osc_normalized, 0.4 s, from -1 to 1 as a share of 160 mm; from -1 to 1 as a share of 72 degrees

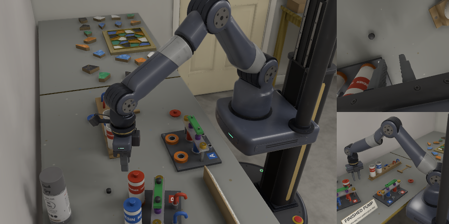R 579 202 81, 0 0 -100, -30 -95 0, 27. Base. Camera 702 975 808, -25 -78 -57, -96 30 2

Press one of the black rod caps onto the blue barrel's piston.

[0.289, 0.110, -0.117, 0.002, 0.001, 0.196, 0.51, 0.000, 0.000, 0.000]
